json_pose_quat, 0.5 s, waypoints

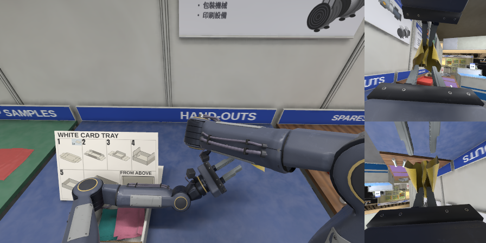R 460 -225 1122, 33 -83 -46, 93 37 0, 8. L 445 -184 1030, 34 -85 40, -93 -37 1, 33. Base. Camera 60 0 1511, 80 0 -61, 0 -100 0
{"right": {"position": [0.460, -0.225, 1.122], "rotation": [0.430, 0.481, 0.706, -0.291], "gripper": 0.008}, "left": {"position": [0.445, -0.184, 1.030], "rotation": [0.471, 0.454, -0.305, 0.692], "gripper": 0.033}, "base": [0.000, 0.000, 0.000]}

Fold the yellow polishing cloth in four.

{"right": {"position": [0.464, -0.238, 1.122], "rotation": [0.339, 0.514, 0.755, -0.228], "gripper": 0.005}, "left": {"position": [0.439, -0.172, 1.013], "rotation": [0.444, 0.510, -0.342, 0.653]}}
